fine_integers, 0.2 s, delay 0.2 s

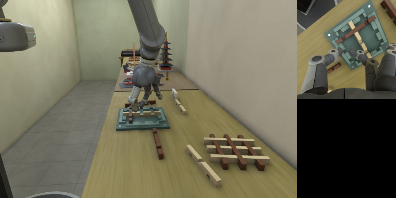R 523 -54 93, -11 21 -97, 81 59 3, 18, tips 0 -23 175, 30 121 160, 0 18 176, -30 123 159. Camera 275 -768 378, 36 88 -32, 93 -38 0
52319,-5445,9293,-13239,-26211,-2058,1803,0,-2341,17476,3034,12131,16003,0,1792,17620,-3034,12261,15892

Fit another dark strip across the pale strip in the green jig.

52779,-9870,9244,-16414,-23553,-3418,2623,0,-2580,17604,3034,12372,15754,0,2331,17776,-3034,12561,15592
